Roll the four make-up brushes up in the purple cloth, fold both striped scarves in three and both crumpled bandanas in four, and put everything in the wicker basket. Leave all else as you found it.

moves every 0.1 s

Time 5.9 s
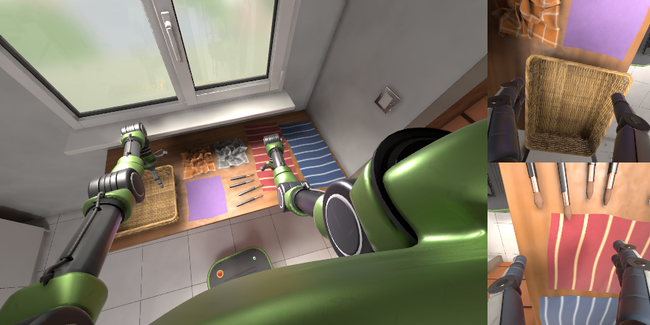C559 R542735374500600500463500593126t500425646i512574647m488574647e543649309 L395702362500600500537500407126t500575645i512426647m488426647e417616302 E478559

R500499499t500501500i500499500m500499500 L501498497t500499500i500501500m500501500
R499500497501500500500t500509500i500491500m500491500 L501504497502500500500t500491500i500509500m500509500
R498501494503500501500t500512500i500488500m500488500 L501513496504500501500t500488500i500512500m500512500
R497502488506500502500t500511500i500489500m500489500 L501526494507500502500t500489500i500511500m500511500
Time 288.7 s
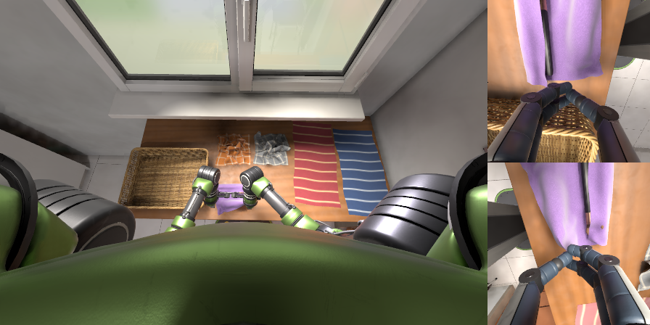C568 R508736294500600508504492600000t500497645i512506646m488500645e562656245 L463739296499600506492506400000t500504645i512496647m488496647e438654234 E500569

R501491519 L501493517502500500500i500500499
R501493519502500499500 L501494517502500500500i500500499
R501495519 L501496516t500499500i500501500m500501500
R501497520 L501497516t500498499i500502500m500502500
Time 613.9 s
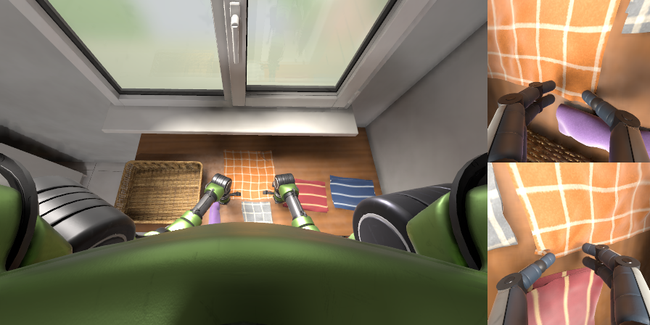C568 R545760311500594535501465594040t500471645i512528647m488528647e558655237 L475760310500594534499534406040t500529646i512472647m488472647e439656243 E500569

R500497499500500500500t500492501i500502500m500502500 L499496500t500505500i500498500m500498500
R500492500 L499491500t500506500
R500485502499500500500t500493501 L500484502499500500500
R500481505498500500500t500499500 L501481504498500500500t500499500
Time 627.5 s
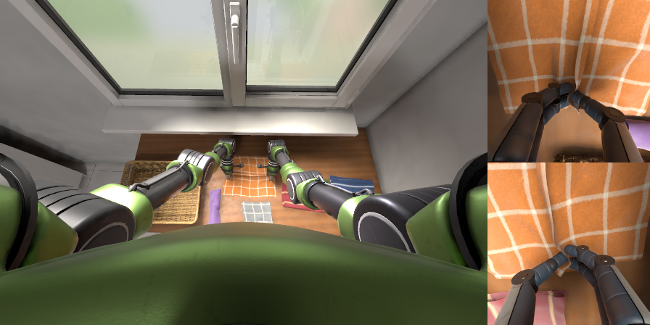C569 R539762337499600502504498600000t500489645i512502647m488503646e550649290 L479762339500600502496502400000t500510645i512497646m488498646e462640303 E500569

R500498498501500499500 L499498498501500500500
R500493498502500499500 L499493497502500500500
R500485498503500500500 L499485496504500500500
R500478498505500500500 L499477495505500501500
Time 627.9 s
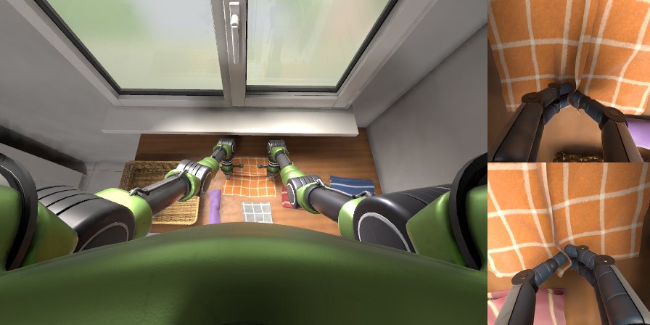C569 R539760336500600504504496600000t500489645i512502647m488503647e550651284 L479760338500600503496503400000t500510645i512497647m488498646e458646293 E500569

R500473497506500500500 L499472495506500501500
R500471497507499499500 L499470496507500500500
R500471499507499499500 L499470498507500500500
R500470500508499499500 L499470499508499500500
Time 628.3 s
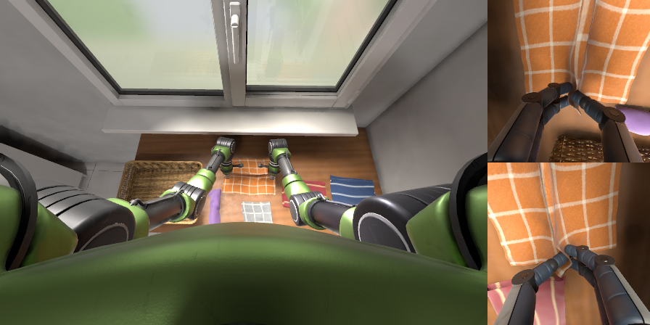C569 R539752337500599510504490599000t500489645i512502647m488503647e552654272 L478752338500600510496510401000t500510645i512497647m488498646e454653278 E500569

R500470501508499500500 L499469500508499500500
R500470501508499500500 L499469499508499500500
R500471501508499500500 L500470499508499500500
R500471502507499500500 L500471500508499499500
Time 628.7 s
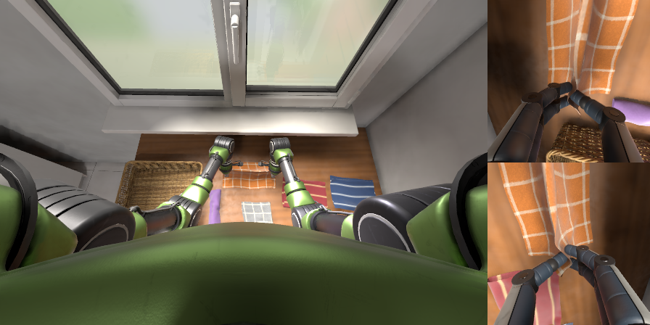C569 R539741337500598520503480598000t500489645i512502647m488503647e553656262 L478740338500598520497520402000t500510645i512497647m488498646e450655267 E500569

R500471504507499500500 L500471502507499499500
R500471506507499500500 L500471504507499500500
R500472506506499499500 L500473505506499500500
R500475507506499499500 L500475506506499500500
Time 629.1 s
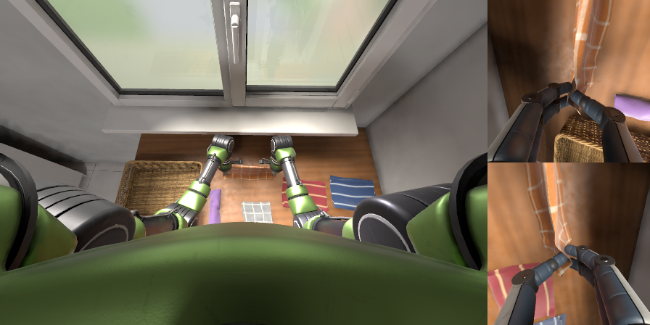C569 R539732339500596527502473596000t500489645i512502647m488503647e554656257 L478732340500596527498527404000t500510645i512497647m488498646e448656262 E500569

R500479506 L500479505
R500484504504500500500 L500484503503499500500
L500490502502500500500
R500496500
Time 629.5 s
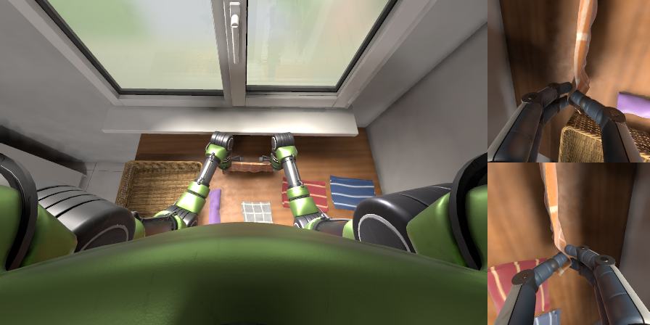C569 R539725341501595532501468595000t500490645i512502647m488503647e554656256 L478725342500595532499532405000t500510645i512497647m488498646e448656261 E500569

hold
hold
L500500499
hold
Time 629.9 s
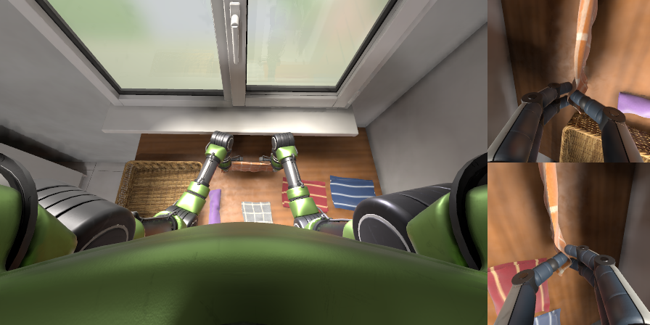C569 R539725342500594533501467594000t500490645i512502647m488503647e554656255 L478724342500595532499532405000t500510645i512497647m488498646e448656260 E500569

hold
hold
L500500499
hold
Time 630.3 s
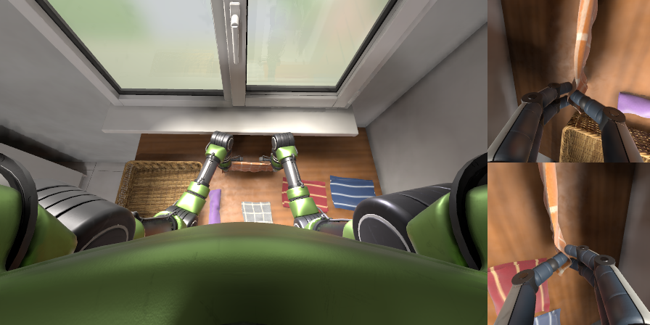C569 R539725342500594533501467594000t500490645i512502647m488503647e554656255 L478724342500595532499532405000t500510645i512497647m488498646e448656260 E500569

hold
L500500499
hold
hold
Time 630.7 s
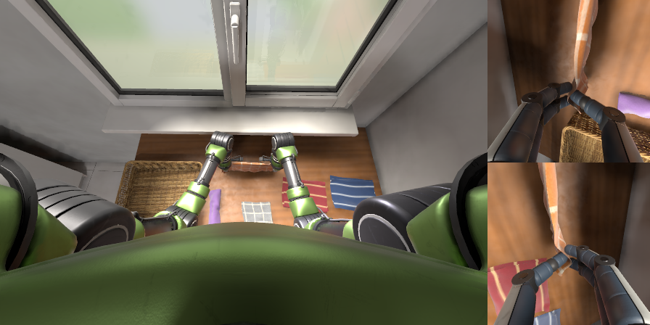C569 R539725342500594533501467594000t500490645i512502647m488503647e554656255 L478725342500595532499532405000t500510645i512497647m488498646e448656260 E500569

hold
hold
hold
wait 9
R500502498 L500503498
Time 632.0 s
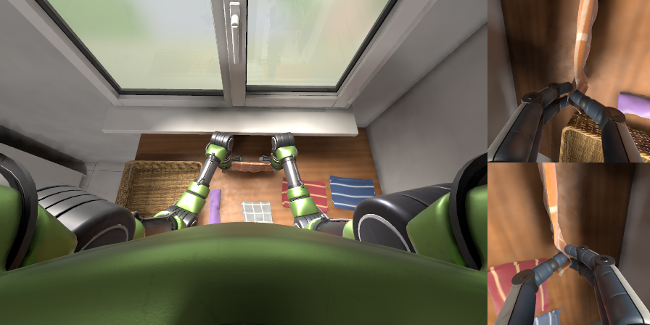C569 R539725342500594533501467594000t500490645i512502647m488503647e554656255 L478725342500595532499532405000t500510645i512497647m488498646e448656260 E500569

R500506497 L500506496
R500512493 L500511493
R499515490 L500515490
R499517486 L499517486
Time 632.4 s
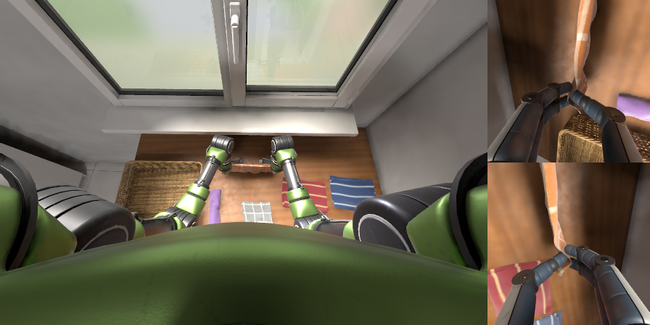C569 R539728340501594533501467594000t500490645i512502647m488503647e555656254 L478728340500595532499532405000t500510645i512497647m488498646e447656259 E500569

R500517484 L499518483
R500517482 L499517482
R500517481 L500517481
R500518481 L500518481501500500500
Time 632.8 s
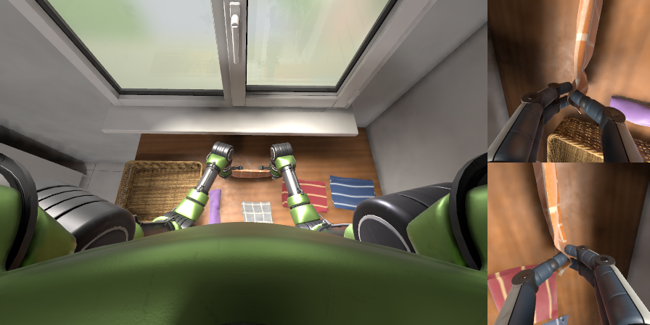C569 R539735334501594533501467594000t500490645i512502647m488503647e555656251 L478735334500595532499532405000t500510645i512497647m488498646e446656256 E500569

R500518481 L500518481
R500518482501499500500 L500518483
R500518483 L499518483501500500500
R500519482501500500500 L499519482
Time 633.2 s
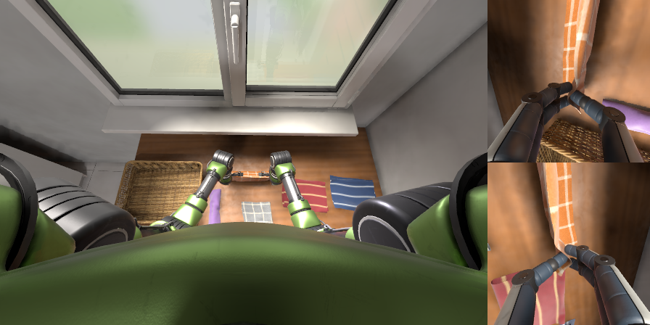C569 R539741328500594533500467594000t500490645i512502647m488503647e556656246 L478741328500594533499533406000t500510645i512497647m488498646e444656252 E500569

R500518482501500500500 L499518482501500499500
R500518482501500500500 L500518482501500499500
R500518482501500500500 L500518482
R500518482502500500500 L500518482502500500500
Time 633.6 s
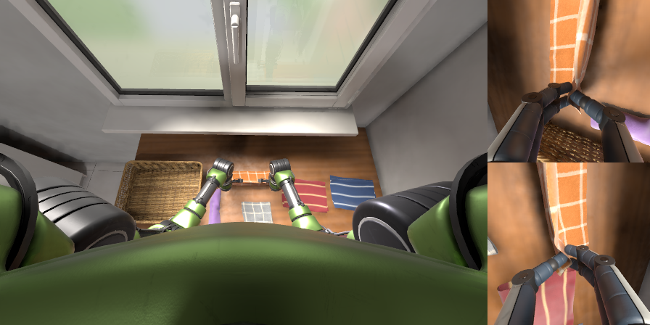C569 R539748323501594535500465594000t500490645i512502647m488503647e557656243 L478748323500594534499534406000t500510645i512497647m488498646e443656249 E500569

R500518482 L499518482
R500518481502500500500 L499518481
R500518482 L500518482502500500500
R500517482 L500517482
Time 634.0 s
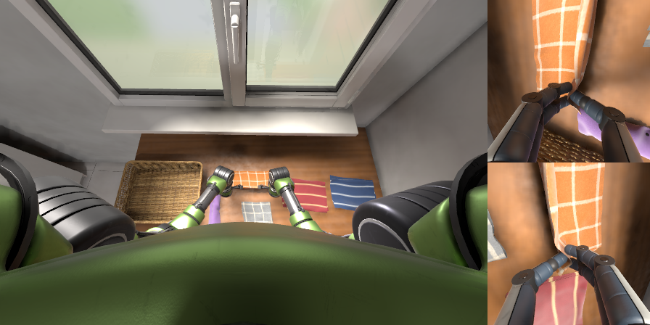C569 R539754317501593536500464593000t500490645i512502647m488503647e559655240 L478754317500593536499536407000t500510645i512497647m488498646e441656247 E500569

R500516483501500500500 L499516483
R500513486 L499513486501500500500
R500510490501500500500 L500510490
L500505494
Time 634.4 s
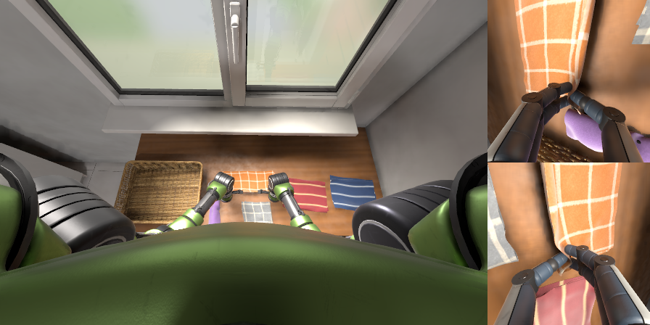C568 R539759313501593537500463593000t500490645i512502647m488503647e560655238 L478758313500593537499537407000t500510645i512497647m488498646e440656245 E500569

R500502497 L500502497
hold
hold
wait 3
R500500498498500500500 L500499498498500500500
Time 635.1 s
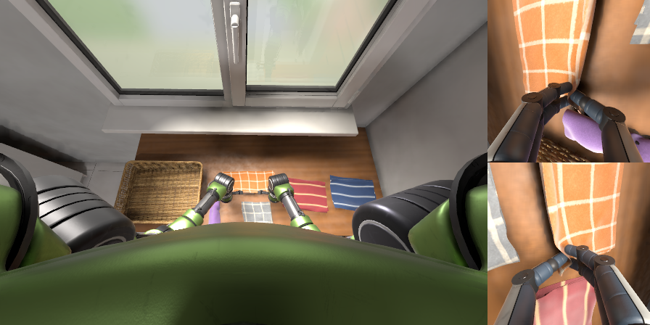C569 R539759312501593537501463593000t500490645i512502647m488503647e560655237 L478759312500593537499537407000t500510645i512497647m488498646e439656245 E500569

R500500496496500500500t500515493i500489494m500489494 L500499496496500500500t500486492i500511493m500510494
R500499495494500500500t500499498i500507498m500506498 L500499495494500500500t500502498i500494498m500492499
R500499495494500500500t500483501i500522500m500522500 L500500494493500500500t500517501i500478500m500478500
R500499495493500500500t500478501i500523500m500524500 L500500495493500500500t500522502i500475501m500476501
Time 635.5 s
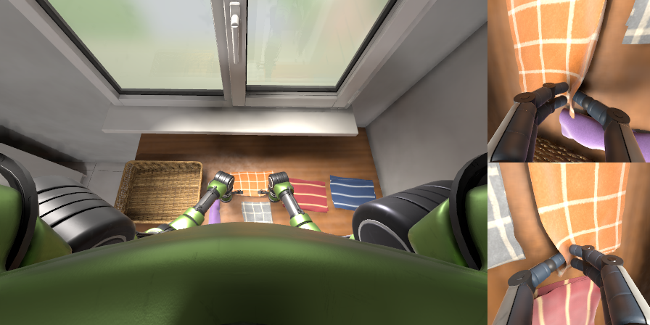C569 R539759310501595531501469595015t500482645i512514646m488515646e559655239 L478759311500595531499531405015t500518644i512486646m488486646e440656246 E500569

R500500494493500500500i500522501m500522501 L500500494493500500500i500478501m500478501
R500499494493500500500t500491500m500511500 L500499494493500500500i500489500
R500499493493500500500t500498500i500506500 L500499494494500500500t500503500m500494500
R500499494494500500500 L500499494494500500500m500498500
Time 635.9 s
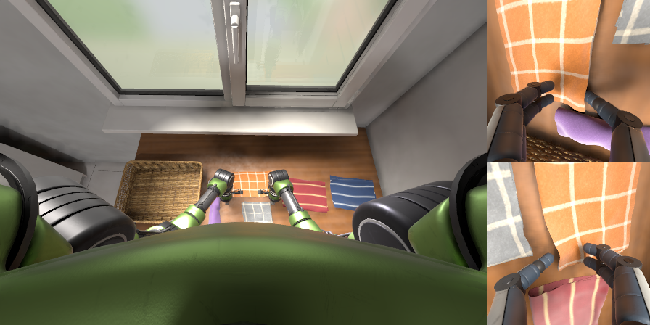C569 R539759308501597523501477597044t500469645i512530646m488530646e558656241 L478759309500597523499523403044t500531645i512470646m488470646e442656248 E500569

R500500494494500500500 L500499493493500500500
R500500493493500500500 L500499493493500500500
R500499493493500500500 L500499493493500500500
R499499493493500500500 L500499494493500500500
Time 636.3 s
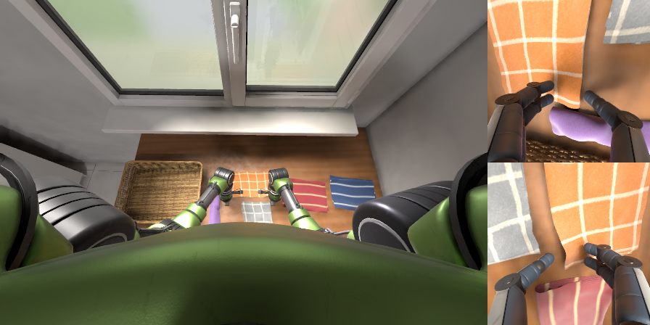C569 R539759306501599516501484599044t500469645i512530646m488530646e558656243 L478759306500599515499515401044t500531645i512470646m488470646e443656250 E500569

R499499494493500500500 L500499494493500500500
R500498494493500500500 L500499493493500500500
R500498492493500500500 L500498492494500500500
R500498490494500500500 L499498491494500500500
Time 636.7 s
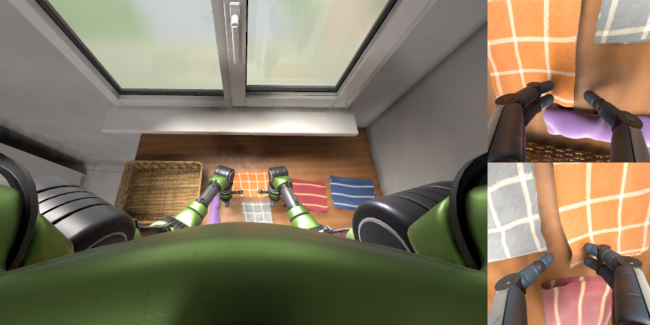C569 R539758303500600507501493600044t500469645i512530646m488530646e557656246 L478758304500600507499507400044t500531645i512470646m488470646e444656252 E500569

R500497489495500500500 L499496489495500500500
R500493488 L499493488
R500489488500500500500 L500490487
R500487490503500500500 L500488490502500500500
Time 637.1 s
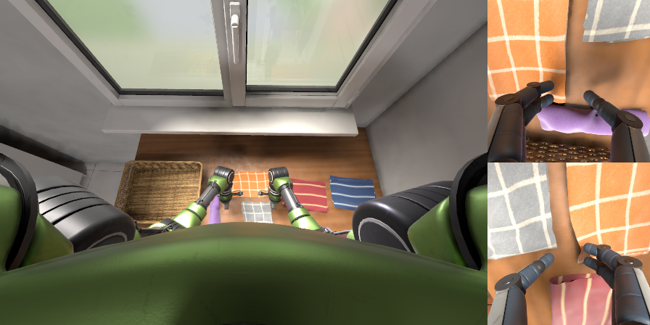C569 R539756300500600505501495600044t500469645i512530646m488530646e557656244 L478756300500600504499504400044t500531645i512470646m488470646e443656250 E500569

R500486493505500500500 L500486494505500500500
R500486497506500500500 L500485497507500500500
R499486499506500500500 L500485498507500500500
R500490499 L500490499
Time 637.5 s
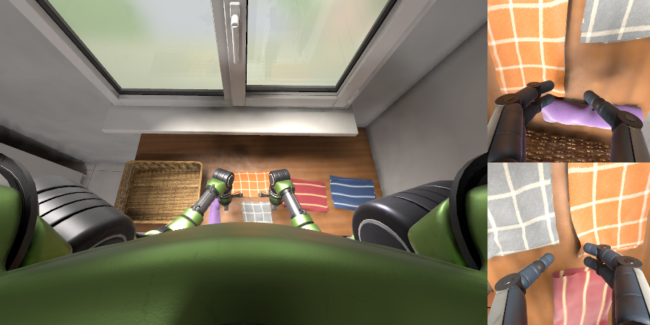C568 R539751299501599511501489599044t500469645i512530646m488530646e559655237 L478751299500599511499511401044t500531645i512470646m488470646e439656244 E500569

R500494499
hold
hold
L500499499
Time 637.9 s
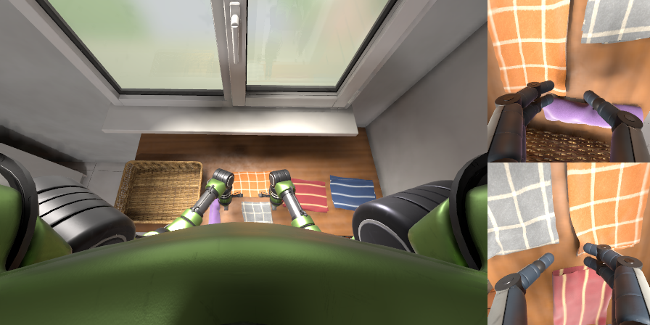C569 R539750299501599512501488599044t500469645i512530646m488530646e560655236 L478750299500599512499512401044t500531645i512470646m488470646e439656243 E500569

hold
hold
R499499503500503500500 L500499499500502500500
R499498507500506501500 L500499499500506500500
R498497512500510501500 L501497500501511501500
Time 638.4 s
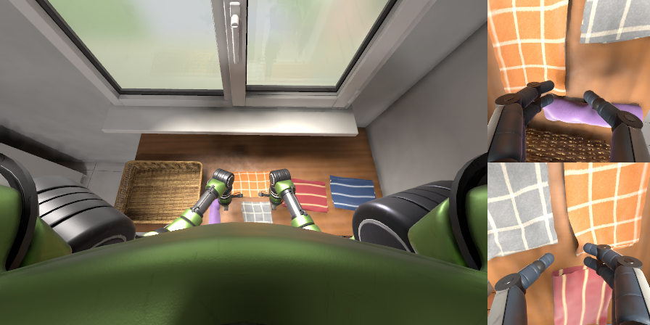C568 R539750300501599512504488599044t500469645i512530646m488530646e560655237 L478750299500599512497512401044t500531645i512470646m488470646e439656243 E500569

R497496516500514502500 L502497500501514501500
R496496519499517502500 L503496500501517501500
R495496521499519502500 L504496500501519501500
R494496521499520502500 L505496501501520501500
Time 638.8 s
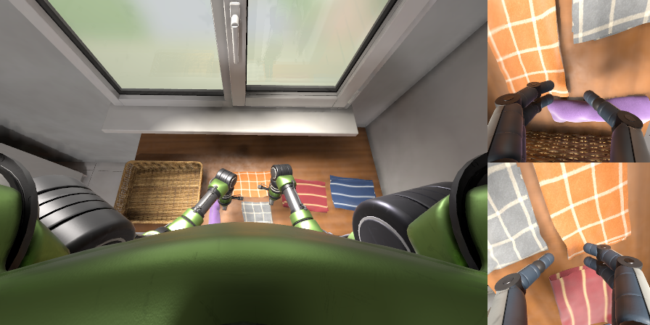C569 R538749306501599511522489597044t500469645i512530646m488530646e558656241 L479749299501599513478513403044t500531645i512470646m488470646e438656244 E500569

R493496521499520502500 L506497501501520501500
R492497520499520502500 L507497501501520501500
R491498520499520502500 L507498500501520501500
R491498519499520502500 L508498501501520501500
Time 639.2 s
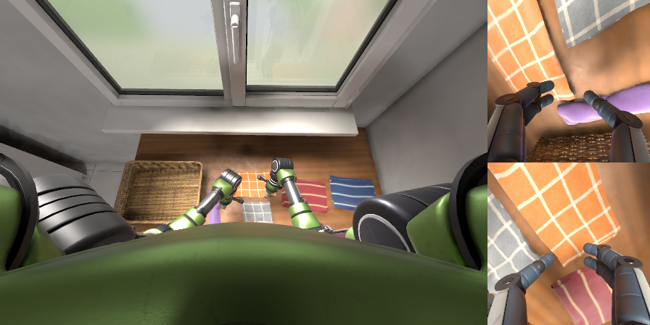C569 R536748313501600510542491590044t500469645i512530646m488530646e556656246 L481748300503599514458514410044t500531645i512470646m488470646e439656245 E500569

R490498519499520502500 L508499501501520501500
R489499518499521502500 L509499502501520502500
R488500518498520501500 L510500502501520502500
R487500518497520501500 L512500503500520503500
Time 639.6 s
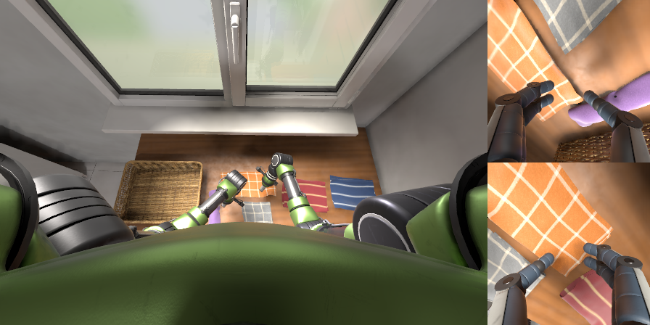C569 R531748320501600507565494576044t500469645i512530646m488530646e555656251 L484748301505599514435514425044t500531645i512470646m488470646e440656248 E500569

R486500518497520501500 L513501504500519503500
R484501517497520501500 L515501505500519503500
R483502516497520500500 L515502505501520502500
R481502515498520500500 L517502506501520502500
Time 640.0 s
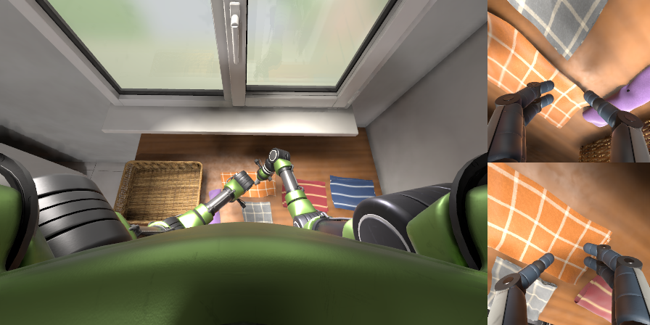C569 R526749326502600503581497559044t500469645i512530646m488530646e554656258 L489748302505599513419511442044t500531645i512470646m488470646e443656251 E500569

R480502514498520500500 L518502506501520502500
R480502512498520501500 L519502507500520503500
R479503511497520501500 L520503508500520503500
R477505509498520501500 L522505509499520503500
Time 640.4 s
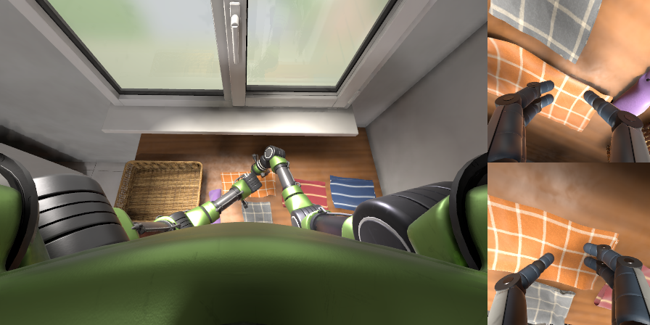C569 R520750331502600499593498538044t500469645i512530646m488530646e553656262 L495749305505599512408509463044t500531645i512470646m488470646e448656256 E500569

R475508508498520500500 L523508509498519503500
R473510507498519500500 L525510510498518504500
R500499499500500500500 L500500499500500500500
hold
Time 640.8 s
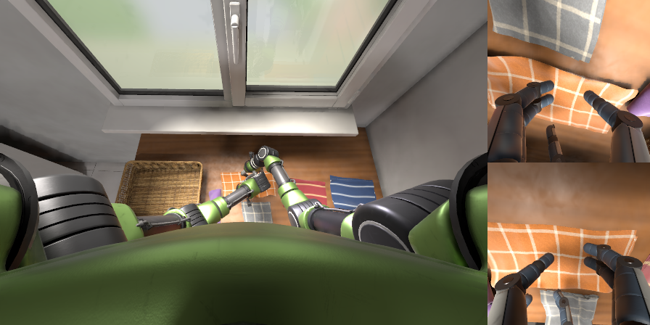C569 R512752333503600496598498520044t500469645i512530646m488530646e551655266 L502752308503600509402505480044t500531645i512470646m488470646e455655261 E500569

hold
hold
hold
hold
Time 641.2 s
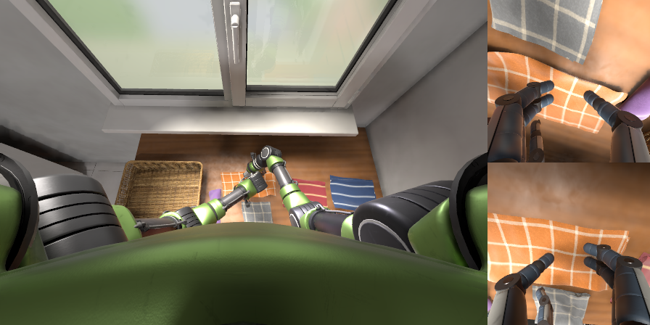C568 R515751332502600497596499526044t500469645i512530646m488530646e552656265 L499751307504599510404507474044t500531645i512470646m488470646e452656259 E500569

R499500500 L499499500
R498500499 L498499499 B500499500
R497500498 L496499498 B501497500
R495499498 L495500498 B501495501
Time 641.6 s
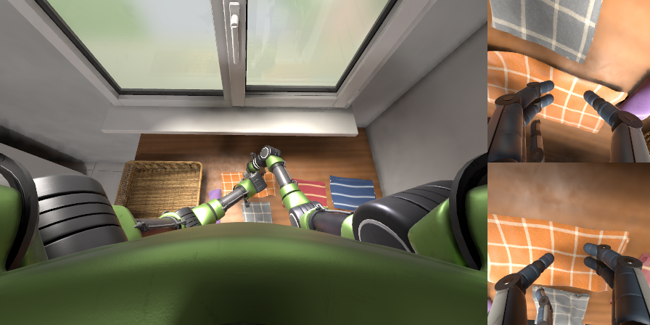C569 R515751332502600497596498526044t500469645i512530646m488530646e552656264 L499751306504599510404507474044t500531645i512470646m488470646e452656258 E500569

R494500498 L494500499 B501494501
R493500498 L493500499 B501493501
R491500497 L491499498 B501491501
R489499498 L489499497 B501490501
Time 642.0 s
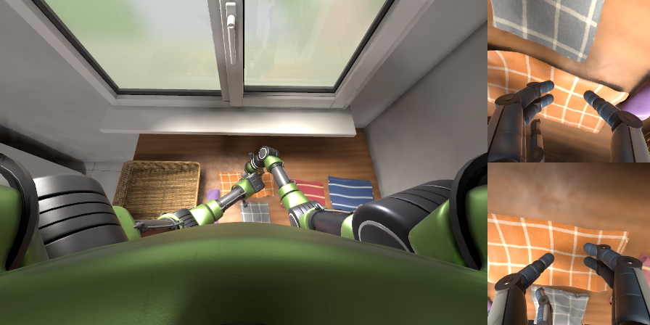C569 R513751332503600497596498526044t500469645i512530646m488530646e551656265 L496751306504599510404507474044t500531645i512470646m488470646e450656257 E500569

R487499497 L487500496 B502489501
R486499497 L486500497 B502488501
R485499497500501500500 L485500497500501500500 B502487501
R484499497 L484500497 B502486501
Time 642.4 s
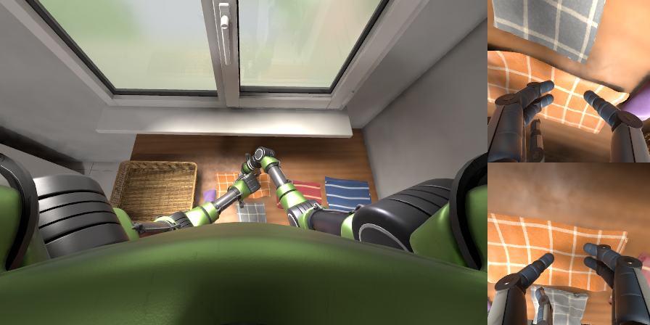C569 R509751331503600497596498526044t500469645i512530646m488530646e551655265 L492751306504599510404507474044t500531645i512470646m488470646e447656255 E500569

R483499497 L483499496 B502486501
R483499496 L482499496 B502485502
R482499496 L481499496 B502484502
R481500496 L481500497 B502484502
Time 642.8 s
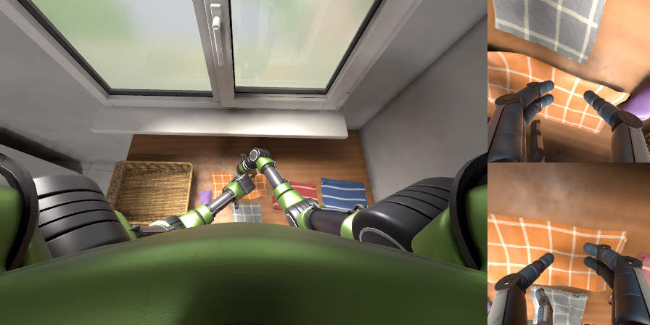C569 R503751330503600497597498526044t500469645i512530646m488530646e550655266 L486751305504599510403507475044t500531645i512470646m488470646e444656251 E500569

R481500496 L481500497 B503484501
R481500496500501500500 L481500497 B503484501
R481499496 L480500496501501500500 B502484502
R481499496 L481499496 B502484502
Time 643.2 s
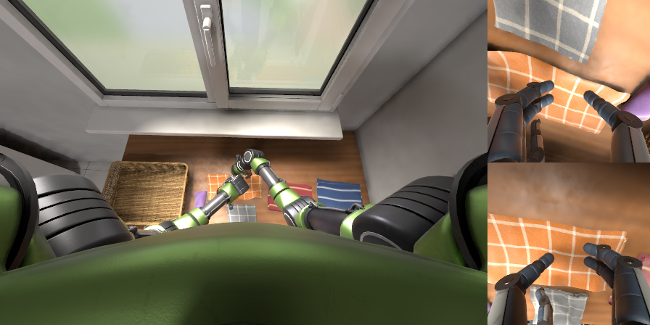C569 R495751329503600497597498525044t500469645i512530646m488530646e547655267 L479751304505599510403507475044t500531645i512470646m488470646e439656247 E500569

R482499496 L481499495 B502484502
R482499496 L482499497 B502485501
R483500497 L482500497 B502485501
R483500497500501501500 L483500497 B503486502
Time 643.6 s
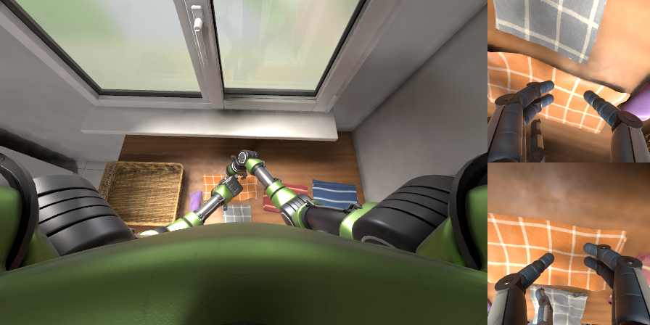C569 R490751328503600497597498525044t500469645i512530646m488530646e546654270 L473751303505599511403507476044t500531645i512470646m488470646e437655243 E500569

R484500497 L484500497 B502487502
R485499497 L485500497500501500500 B502488501
R487499497 L486500497 B502489501
R488499496 L488499497 B502490501
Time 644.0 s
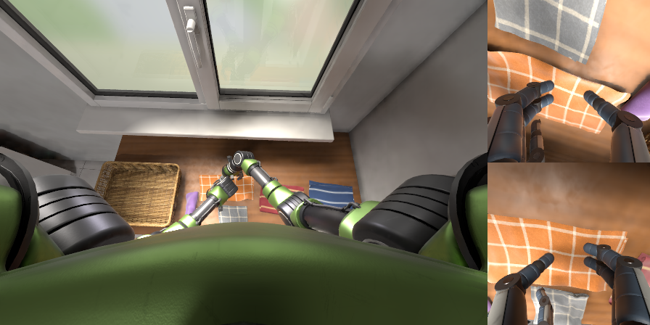C569 R484751327502600497597499524044t500469645i512530646m488530646e543654271 L468751302505599510403507476044t500531645i512470646m488470646e435655240 E500569

R489499497 L489499497 B501491501
R490499498 L491499498 B501492501
R492499498 L492500498 B501494500
R494500499 L493500499 B500495500
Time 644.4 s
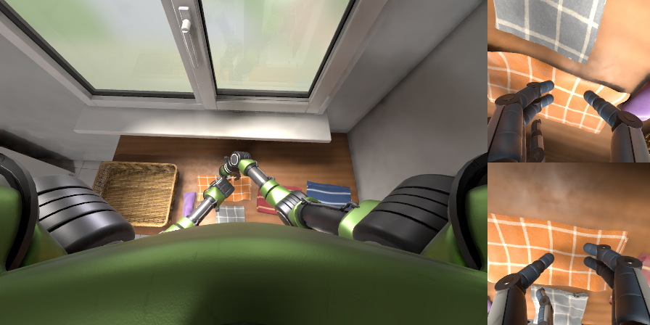C569 R481751327502600497597499524044t500469645i512530646m488530646e541653272 L464751302505599510403507476044t500531645i512470646m488470646e434654238 E500569

R496500499 L495500499 B500496500
hold
R499499498
L499500499
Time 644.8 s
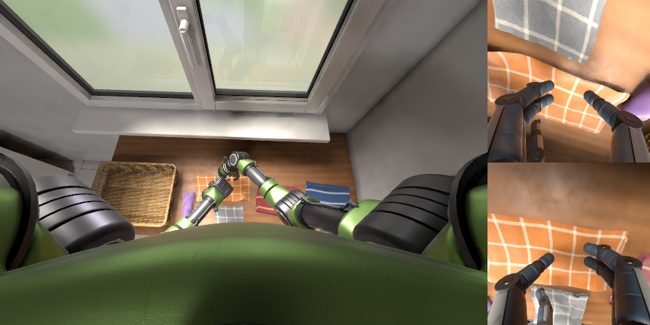C569 R479751327502600497597499524044t500469645i512530646m488530646e540653272 L462751302505599510403507476044t500531645i512470646m488470646e433654237 E500569

hold
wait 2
L501499499
hold
hold
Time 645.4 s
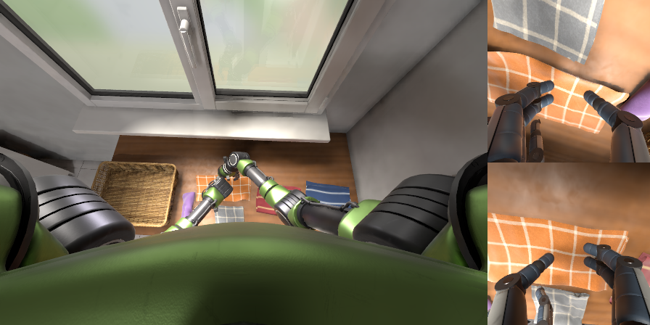C569 R479751327502600497597499524044t500469645i512530646m488530646e541653272 L462751301505599510403507476044t500531645i512470646m488470646e434654237 E500569

hold
R498500500500501500500 L502501500500501500500
R496502500500503500500 L504502501500503501500
R492504502500505500500 L508504503499505501500
R489505503499507500500 L511505504499507502500
